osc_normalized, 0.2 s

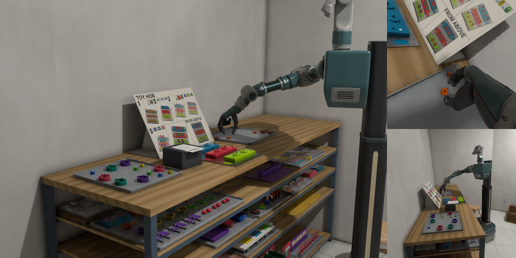R 562 -289 40, -1 0 -100, 98 22 -1, 31, tips 15 23 124, 24 70 125, 7 70 125, -10 40 66, -21 39 59. Base. Camera 139 1825 484, 27 -94 -20, -96 -28 0

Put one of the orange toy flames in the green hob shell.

[-0.005, 0.004, -0.074, 0.000, 0.000, 0.000, 0.36, 0.000, 0.000, 0.000, 0.000, 0.000, 0.000, 0.000, 0.000, 0.000, 0.000, 0.000, 0.000, 0.000, 0.000, 0.000, 0.000, 0.000, 0.000]
